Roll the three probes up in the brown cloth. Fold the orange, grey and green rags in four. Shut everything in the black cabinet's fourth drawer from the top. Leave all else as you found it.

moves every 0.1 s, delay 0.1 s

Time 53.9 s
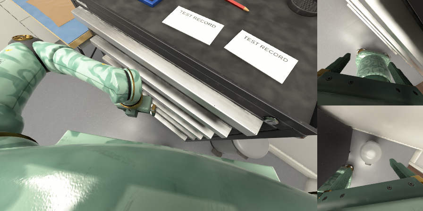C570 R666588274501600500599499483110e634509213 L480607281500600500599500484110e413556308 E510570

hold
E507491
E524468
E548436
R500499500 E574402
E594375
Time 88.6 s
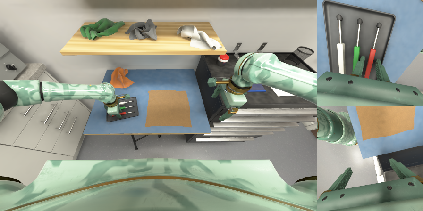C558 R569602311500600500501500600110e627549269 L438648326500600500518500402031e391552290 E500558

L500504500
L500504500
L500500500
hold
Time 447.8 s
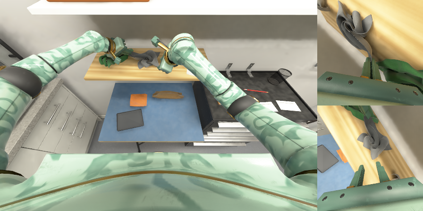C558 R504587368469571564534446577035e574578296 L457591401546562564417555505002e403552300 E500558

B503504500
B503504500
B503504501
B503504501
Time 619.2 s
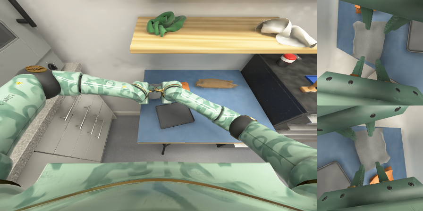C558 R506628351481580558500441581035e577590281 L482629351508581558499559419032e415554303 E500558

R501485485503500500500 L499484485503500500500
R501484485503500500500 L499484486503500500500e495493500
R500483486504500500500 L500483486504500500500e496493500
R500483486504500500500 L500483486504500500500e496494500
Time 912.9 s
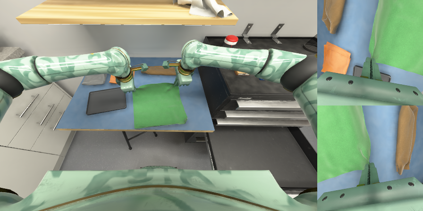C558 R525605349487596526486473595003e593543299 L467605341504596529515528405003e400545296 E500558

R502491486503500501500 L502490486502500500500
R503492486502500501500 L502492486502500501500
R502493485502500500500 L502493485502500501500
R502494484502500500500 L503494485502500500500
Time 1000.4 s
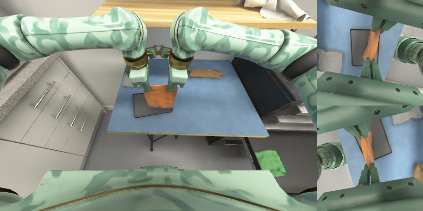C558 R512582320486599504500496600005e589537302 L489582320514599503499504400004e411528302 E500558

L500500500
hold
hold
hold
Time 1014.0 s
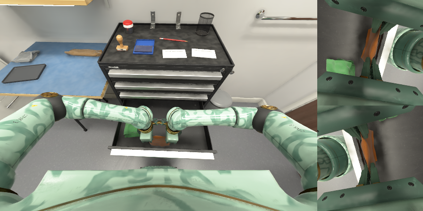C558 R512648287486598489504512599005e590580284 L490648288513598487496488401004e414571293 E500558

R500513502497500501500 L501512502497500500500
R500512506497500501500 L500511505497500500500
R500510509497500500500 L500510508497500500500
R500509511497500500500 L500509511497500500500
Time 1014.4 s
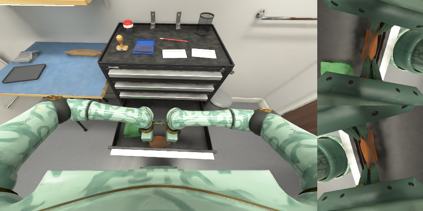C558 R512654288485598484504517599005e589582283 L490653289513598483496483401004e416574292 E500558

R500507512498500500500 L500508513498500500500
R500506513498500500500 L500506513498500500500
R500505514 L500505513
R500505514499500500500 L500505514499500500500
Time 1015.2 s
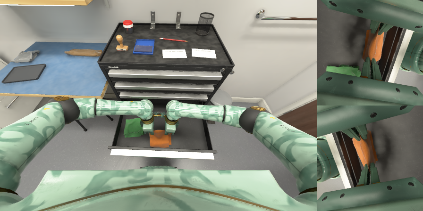C558 R512659299485596477504524597005e583582286 L490658300513596477497477403004e421576292 E500558

R500502514499500500500 L500503514499500500500
R500501514499500500500 L500502515
R500501514 L500501514
R500501511 L500500512500500500500
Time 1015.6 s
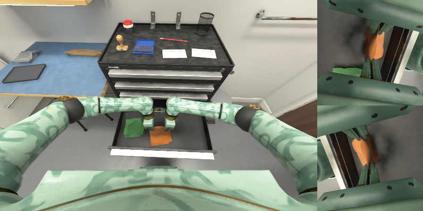C558 R513660305485596476503525597005e580582287 L490660306513596474496475403004e424576293 E500558

R500500508500500500500 L500500508499500500500
R500500505 L500500504
hold
hold
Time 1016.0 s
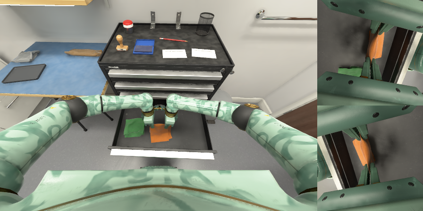C558 R513661309485596475503526597005e578582288 L490660310513596474496474404004e426576293 E500558

hold
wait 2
R500494502502500500500 L500494502503500500500
R500488504506500500500 L500488505506500500500
R500482507510500500500 L500482508509500500500
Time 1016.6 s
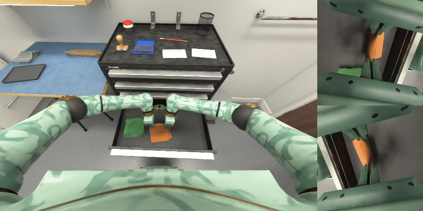C558 R513660309485596476504525597005e578581288 L490659310513596475496475403004e425575294 E500558

R500479509512501500500 L500479510512500500500
R500480512512501500500 L500480512513500499500
R500483513513500499500 L500483513513500499500
R500488512513500499500 L500488513513500500500
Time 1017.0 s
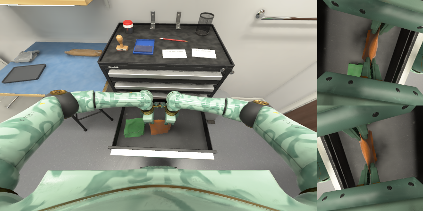C558 R513652314485599492504509600005e583578289 L490651314514599491496492400004e420571295 E500558

R500491512513500500500 L500491513514500500500
R500493513514500500500 L501493513514500499500
R500493513514500500500 L501493513514500499500
R500494513513500500500 L500494513513500500500
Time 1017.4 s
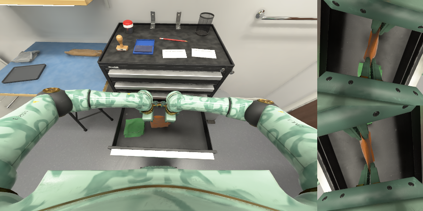C558 R513648319486598512504489599005e586576289 L490647320515598511496512401004e417569295 E500558

R500495513513500499500 L499495513514500500500
R500495513514500499500 L499495514514500500500
R499495513514500500500 L500495513514500499500
R500496514514500500500 L500496514514500499500
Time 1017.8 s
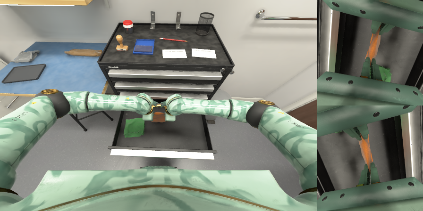C558 R513646325487594531504470595005e587577288 L490645326515594530496531405004e416569294 E500558

R500497514514500500500 L500498514514500499500
R500498515514500500500 L500499515514500500500
R500499515514500499500 L500499515514500500500
R499501515514500499500 L501500515514500499500
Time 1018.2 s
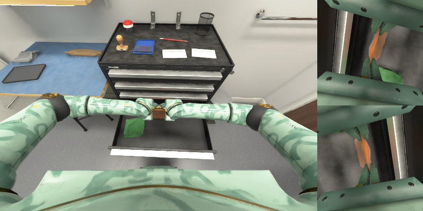C558 R513644331488586549504451587005e587579286 L490644332516586548496549413004e415572293 E500558

R499502515514500500500 L500501515514500499500
R500503516514500500500 L500502516514500500500
R501503515513500500500 L500503515513500500500e505508496
R500503512511500500500 L500503512511500499500e505506497
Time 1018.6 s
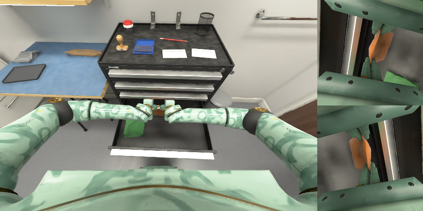C558 R513645338488575565503435576005e585583284 L490645339516575564497565424004e416576290 E500558

R500502508508500500500 L500503509508500499500
R500501504 L500501505505500500500
R500500502502500500500 L500500502502500500500
hold
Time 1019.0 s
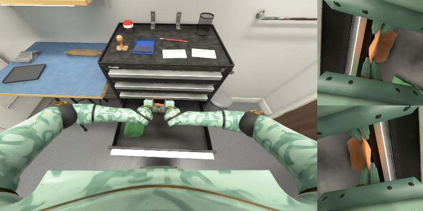C558 R513647342489567573503426568005e584585283 L490646343517567573497574433004e418579289 E500558

hold
L500499499
hold
R501499500
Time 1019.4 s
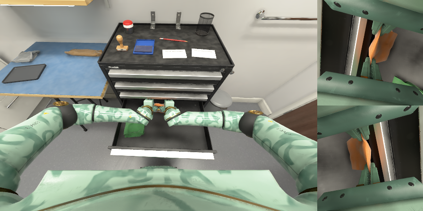C558 R513647342489566574503426567005e584585283 L490646343517566573497574433004e418579289 E500558

R502499500
hold
hold
hold
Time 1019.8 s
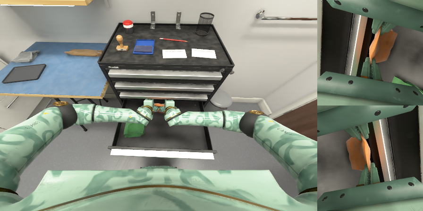C558 R513647342489566574503426567005e584585283 L490646343517567573497574433004e418579289 E500558

hold
hold
hold
R500503500 L500502500501500500500
R499506500501500500500 L500506500
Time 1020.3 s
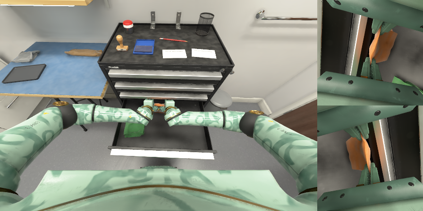C558 R513647342489566574503426567005e584585283 L490646343517566573497574433004e418579289 E500558

R499510499502500500500 L500510498502500500500
R499513498502500500500 L500512498503500500500
R499514497 L500513497
R499513496e494503499 L500513496
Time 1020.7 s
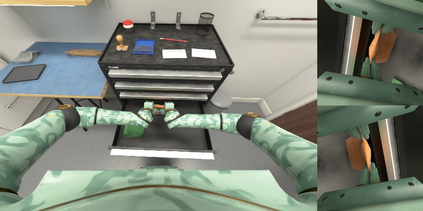C558 R513652342489565575503424565005e582587282 L490651343517564575497576435004e419581288 E500558

R500513494499500500500 L500513495498500500500
R501513493497500500500 L500514494497500500500
R500514492496500500500 L500514492496500500500
R500513491495500500500 L500513491496500500500
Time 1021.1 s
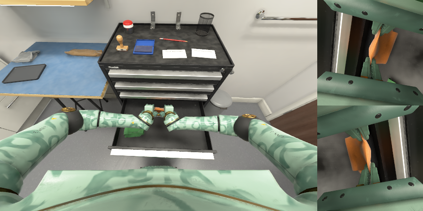C558 R513658340489567574503426567005e580588281 L490657341517566573497574433004e421584286 E500558

R500513491495500500500 L500512490495500500500
R500512491495500500500 L500513490495500500500
R500513490494500500495 L500513490494500500500e503500501
R500513490494500500500 L500513490494500500500e504499502
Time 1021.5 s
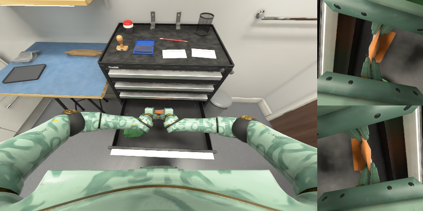C558 R513663336489572569503431573004e579589280 L490663337517571568497569428004e422585285 E500558

R500513489494500500500 L500512490494500500500
R500511489494500500500 L500511489494500501500
R500509491495500500500 L500509491495500501500
R500506494496500500500 L500507493496500500500
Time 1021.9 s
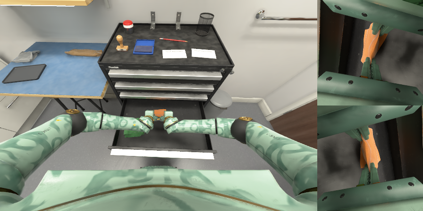C558 R513669332489578562503438578004e579590279 L490668333516577561497563422004e423585285 E500558

R500503496
hold
hold
hold
R500500497499500500500 L500501497499500500500
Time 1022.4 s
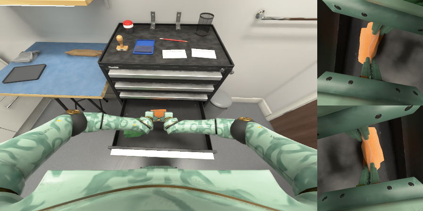C558 R513670330489579560503440580004e578591279 L490669331516579559497560420004e423586285 E500558

R500501494498500500500 L500502493498500500500
R501503490497500500500 L500502489497500500500
R501503487496500500500 L500503487496500500500
R501503486496500501500 L500504486495500501500
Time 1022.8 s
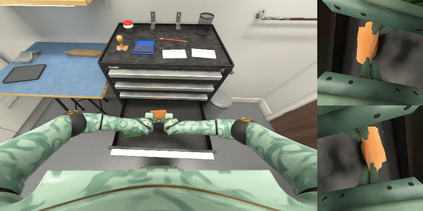C558 R513671327489581557503443582004e579591279 L490670328516581557497558418004e423586285 E500558

R500504485495500501500e503499500 L500503486495500501500
R500504485495500500500e502499501 L500503485495500500500
R499503485494500500500 L500504485495500500500
R500504485494500500500 L500504485494500500500
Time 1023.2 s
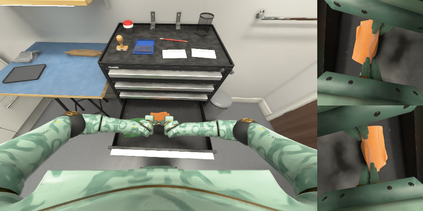C558 R513673321488585552504448586004e580591278 L490672322516585550497552414004e422586284 E500558

R500504486494500500500 L500503486494500500500
R500503488495500500500 L500503488495500500500
R500502491496500500500 L500502491496500500500
L500501495
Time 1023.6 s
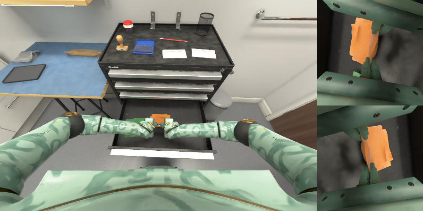C558 R513674316488588545504455589004e581591277 L490673317516588544497545411004e421587283 E500558

hold
hold
hold
R500501498499500500500 L500501499499500501500
R500503497498500500500 L500503497498500501500
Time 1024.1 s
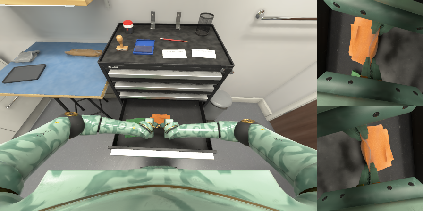C558 R513674315488589544504456590004e581591277 L490674316516589543497544410004e421587283 E500558

R500505496497500500500 L500505496497500500500
R500505495496500501500 L500506495496500500500
R500505495496499501500 L500506496496501500500e504497504
R500504496497499500500 L500504497497501500500
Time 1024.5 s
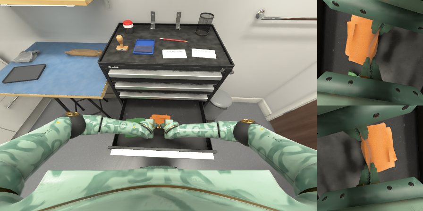C558 R513677313487591540504461592004e581591277 L490676314515591538496539408004e422587284 E500558

R500501498498500500500
R500500499
L500500499
R500500500
hold
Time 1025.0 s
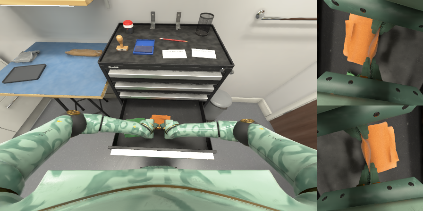C558 R513677313487592537504463593004e581591278 L490677314515592537496538407004e423586284 E500558

hold
R500500499499500500510 L500499499498499500510
R500500498498500500513 L500499498497499500513
R499500497496500499500 L500499497496500500500
R499499495495500499507 L500500495494500500507
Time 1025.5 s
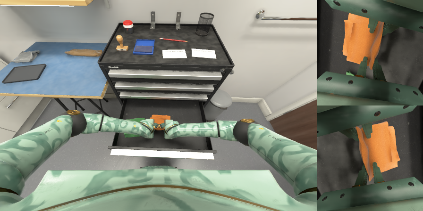C558 R513678312487592536504464593017e581591278 L490677313515593535497536407017e423586285 E500558

R500499495494500500500 L500500495493500500500
R501500496494500501503 L500500496494500501503
R500500497495500500500 L500500497495500501500
R500500497496500500500 L500500497496500500500
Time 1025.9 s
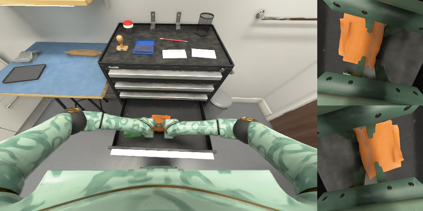C558 R513678311487595528504472596027e580590279 L490677312515595527496527404027e423584286 E500558

L500500498
R500499499499500500500
hold
hold
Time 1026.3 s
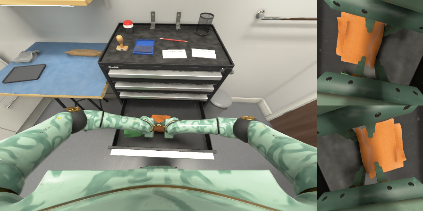C558 R513678310487596525504476597027e580589280 L490677311515596523496524403027e424584287 E500558

R500500500
hold
R500500499499500500500 L500499499499500500500
R500499497498500500500 L500499497498500500500
R501499496496500500500 L499500496496500500500
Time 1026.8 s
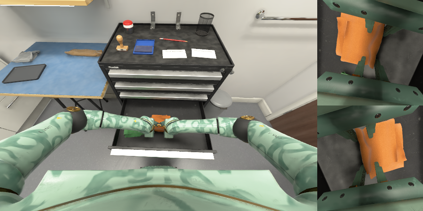C558 R513678310487596524504477597027e580589280 L490677311515596522496523403027e424584287 E500558

R501499495494500500500 L499500494494500501500
R501499494493500500500 L500499493493500501500
R500499492492500501500 L500498492492500500500
R501500491492500501500 L499499492492500500500
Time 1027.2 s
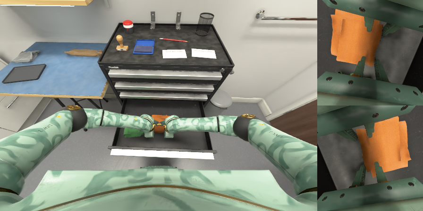C558 R513677307487598515504485599027e580588281 L490677308514598514496514401027e424583288 E500558

R501499491492500500500e499495506 L499499491492500500500
R501499492493500500500 L500499492493501500500
R500499494495500500500 L500499494495500500500
R500500495496500500500 L500499496497500500500
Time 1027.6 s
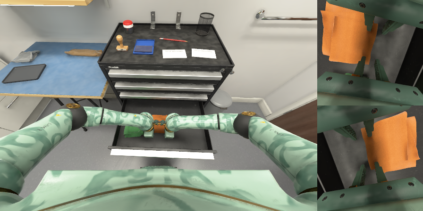C558 R513677304486599505504496600027e580586283 L490677305514599503496504400027e424582289 E500558

hold
hold
R500499500
hold
R500496500501500500500 L500497499
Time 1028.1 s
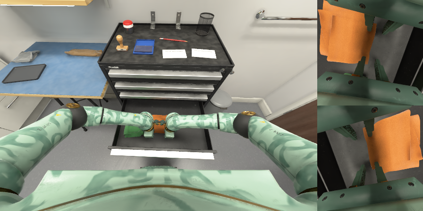C558 R513677303486599502504499600027e580586283 L490677304514599501496502400027e424581289 E500558

R500491500 L500491499
R500483500502500500505 L500484500502500500505
R500476501503500500500 L500478501
R500473502503500499504 L500474502503500500500
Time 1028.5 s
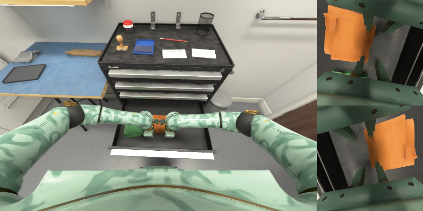C558 R513672303486599504504496600032e582585283 L490672304514599503496503400032e423580290 E500558

R500473503504500499500 L500473504504500500500e493485508
R501472507504500500500 L499473507505500500504e493484509
R501473510505500500500 L500474509505500500500
R500474513505500500505 L500474512504500500503
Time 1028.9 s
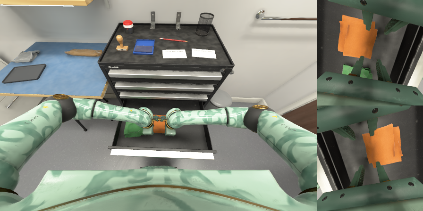C558 R513660306486599510504490599034e586580286 L490660306514599509496510401036e419574293 E500558

R500475515505500500500 L499474515504500500500
R501477515504500500500 L499477515504500500500
R501482513503500499500 L499482513504500500500
R500489508 L499489509
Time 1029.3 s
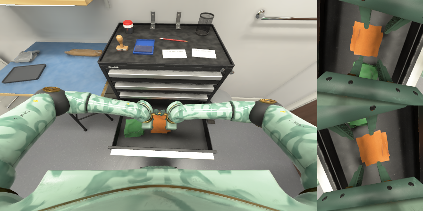C558 R513650312486598517504484599039e588576289 L490650312515598515496516401039e416568296 E500558

R500495504501500500500 L500495503
hold
hold
L500500500
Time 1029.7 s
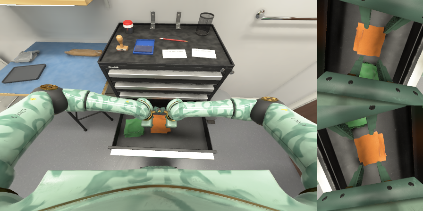C558 R513648313487597518504482598039e588574289 L490648314514598516496517402039e416566296 E500558

hold
hold
R500500499
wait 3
R499506500499500500500 L500505500499500500500
R498512501498500500500 L499512502498500500500
